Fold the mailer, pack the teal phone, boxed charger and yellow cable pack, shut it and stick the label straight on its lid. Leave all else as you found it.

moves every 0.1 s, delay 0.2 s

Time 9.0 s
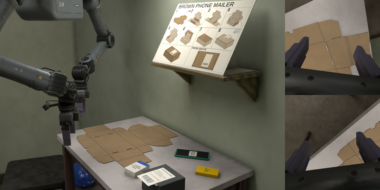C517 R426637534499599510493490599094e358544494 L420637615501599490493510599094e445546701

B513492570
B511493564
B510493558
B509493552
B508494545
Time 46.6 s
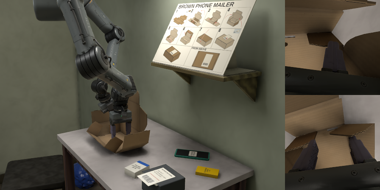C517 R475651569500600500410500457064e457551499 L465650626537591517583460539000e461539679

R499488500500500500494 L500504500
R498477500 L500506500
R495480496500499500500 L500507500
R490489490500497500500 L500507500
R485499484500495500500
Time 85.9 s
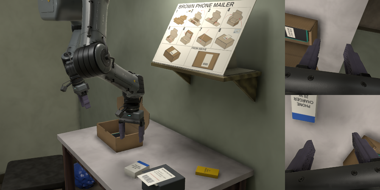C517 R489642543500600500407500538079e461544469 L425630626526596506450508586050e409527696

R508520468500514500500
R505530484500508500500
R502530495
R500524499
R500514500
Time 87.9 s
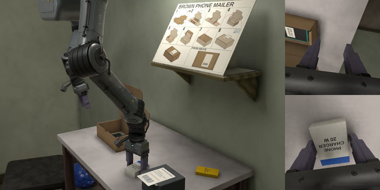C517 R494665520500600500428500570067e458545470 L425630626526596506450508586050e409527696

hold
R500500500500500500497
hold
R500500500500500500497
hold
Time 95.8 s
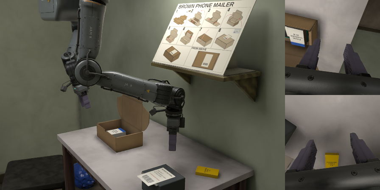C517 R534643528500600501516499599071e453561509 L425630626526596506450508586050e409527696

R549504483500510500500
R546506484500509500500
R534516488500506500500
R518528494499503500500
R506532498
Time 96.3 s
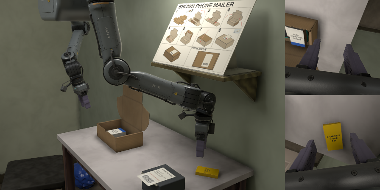C517 R562646518500600501534500594071e479560510 L425630626526596506450508586050e409527696

R501527499500500499500
R500516500
hold
hold
hold
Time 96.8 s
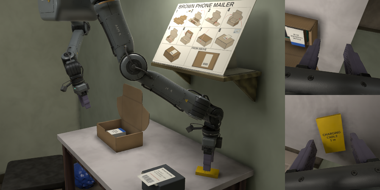C517 R567659516500600500536500593071e492556510 L425630626526596506450508586050e409527696

R498512500
R498523500500500500497
R499520500
R500511500
R500505500
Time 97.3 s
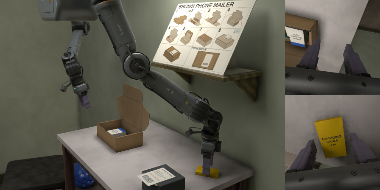C517 R566664516500600500536500593071e495555511 L425630626526596506450508586050e409527696

R500502500500499500497
hold
R500500500500500500497
hold
R500500500500500500497
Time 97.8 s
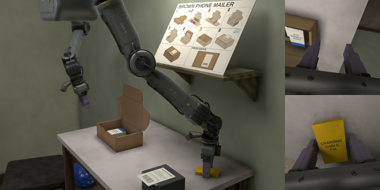C517 R567667516500600500535500593065e499554512 L425630626526596506450508586050e409527696

hold
R500500500500500500497
hold
R500500500500500500497
hold
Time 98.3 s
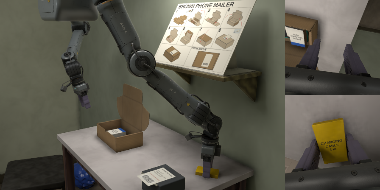C517 R567667516500600500536500593056e498554512 L425630626526596506450508586050e409527696

R500500500500500500497
R500499500
R500493500
R500485500
R500472500e478507490
R499459501
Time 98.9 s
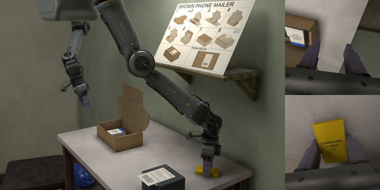C517 R567666516500600500536500593051e497554512 L425630626526596506450508586050e409527696

R493457502500498500500
R485463505500495500500
R470476510500491501500
R457488515500487501500
R448496517500484500500
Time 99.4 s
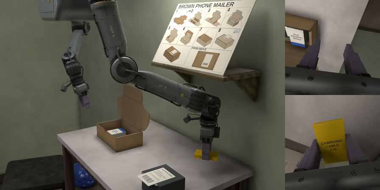C517 R563647518501600500532500595051e481559509 L425630626526596506450508586050e409527696

R446498518500483500500
R447498518500483501500
R449498518500483501500
R448499518500483500500
R448500518501483500500
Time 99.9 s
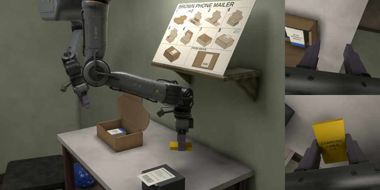C517 R537643527500600500504500600051e457561506 L425630626526596506450508586050e409527696

R450501519501484500500
R452501521500485500500e487487468
R456500526500487501500e497489473
R462500533500489501500
R469500540501492500500
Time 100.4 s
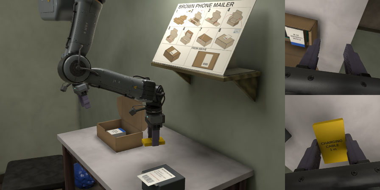C517 R509643538501600500473501596051e442555492 L425630626526596506450508586050e409527696

R473500543501494500500
R475500546500495500500
R476500547500495500500
R476500547500495500500
R475499547500495501500
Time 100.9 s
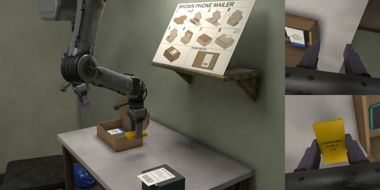C517 R492643560500600500459500591051e449555488 L425630626526596506450508586050e409527696

R476499548501495501500
R476500547501495500500
R483503533500497500500
R491506517
R497505505500499500500
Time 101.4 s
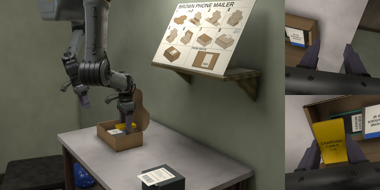C517 R479643586500600500450500587051e460560502 L425630626526596506450508586050e409527696

R499502501
hold
hold
R500514501
R500529501
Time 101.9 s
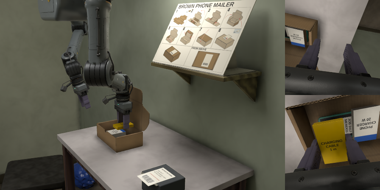C517 R477645590500600500449500586051e461561506 L425630626526596506450508586050e409527696

R500533501
R500530500
R501524499
R500518500
R500512500e504501505
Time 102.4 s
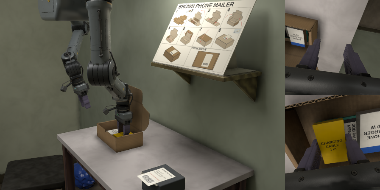C517 R477658590500600500449501586051e463562511 L425630626526596506450508586050e409527696

R500508500e504500503
R500504499e502500501
hold
hold
hold
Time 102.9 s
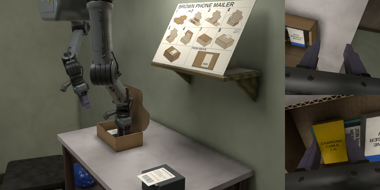C517 R477664590500600500449500586051e465562514 L425630626526596506450508586050e409527696

R500500500500501500514
hold
hold
hold
hold
hold
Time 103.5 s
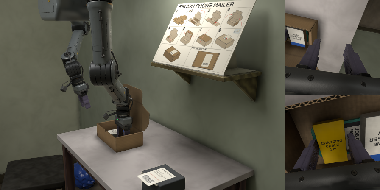C517 R477664590500600500450500586065e464562514 L425630626526596506450508586050e409527696

R500498500
R500486500
R500473500
R500467499
R500467500
R500467500
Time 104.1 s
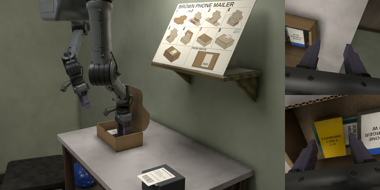C517 R477658590500600500450500586065e464562511 L425630626526596506450508586050e409527696

R500469500
R500481500
hold
hold
hold
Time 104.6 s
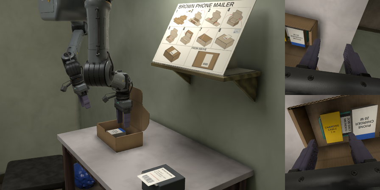C517 R477642590500600500449500586065e461561505 L425630626526596506450508586050e409527696

B499501499
B493506490
R499500500 B482515473
B471524456
B463531444
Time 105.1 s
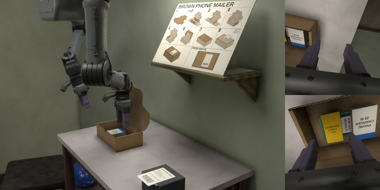C517 R476642590501600500451500587065e459561505 L425630627527596505451509587050e409527696

B460534440
B462533443
B469527453
B480518468
B492507486
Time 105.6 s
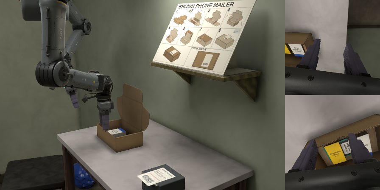C517 R452642584500600500470500596065e421561504 L410630631527596500470508595050e410527702

hold
hold
hold
hold
hold
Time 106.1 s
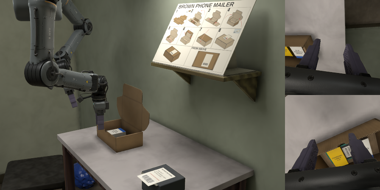C517 R449642583500600500474500597065e410561506 L408630632527596499474508596050e411527703

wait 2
L501500497500501500500
L503499492500504500500e496503499
L504498487500506500500e493505499
L505497484500508499500e491507498
L509496481499510499500e489508498
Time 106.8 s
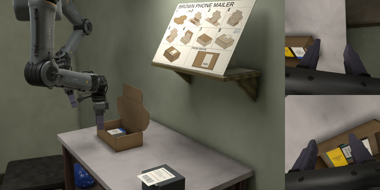C517 R448642583500600500474500597065e410561506 L409630630527596498477508597050e411527703

L511495478500512499500e486509498
L513494477501515498500e484511497
L515493477501516497500e482511496
L518492480501517497500e480510496
L520492483502518497500e479509497
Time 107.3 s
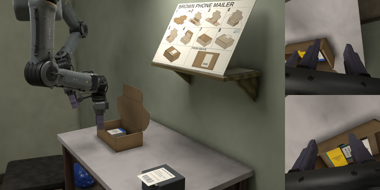C517 R448642583500600500474500597065e410561506 L413628621527596494495508600050e404532702

L522491488504518496500e477509496
L522491493505519495500e476508496
L522492498506519495500e476507497
L522492505507519496500e475505497
L521493510508519496500e475503498
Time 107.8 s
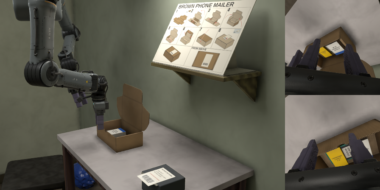C517 R448642583500600500474500597065e410561506 L425623611531594488532501595050e392537700

L520494515509518496500e476502498
L518495518509517497500e477501498
L515496522510516497500e479499498
L512497524510515498500e481498499
L510497523509514499500e483498499
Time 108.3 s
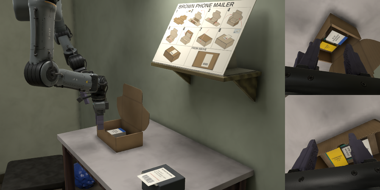C517 R448642583500600500474500597065e410561506 L436619617534594491562485577050e378539698

L509497522508513499500e485498500
L506498520507511499500e487498500
L504498517506508499500e490498499
L503499512505506500500e493498499
L502499508503504500500e496499499
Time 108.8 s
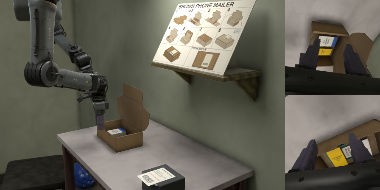C517 R448642583500600500474500597065e410561506 L441618629535594498579472555050e369538698

L501500504e498499500
L500500502501500500500
hold
hold
hold
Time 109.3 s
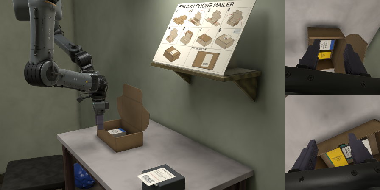C517 R448642583500600500474500597065e410561506 L442618633535594500582469548050e367537698

R517491495501481496485 L523497501
R535482491501463492500 L544495504500500499500
R545477487501456490500 L549496508
R540478490501455490500 L540498513
R537479491501456490500 L532501515
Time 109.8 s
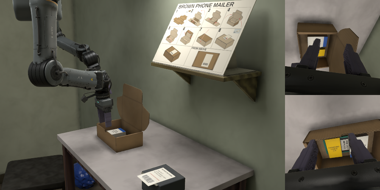C517 R459637580508600502442503581062e415560502 L454616634536593501582468548050e369542693

R541479491502456490500 L527502514
R540479491502456491500 L516501509
R538478491501457491500e535486482
R537478491501457491500
R537480492501458491500
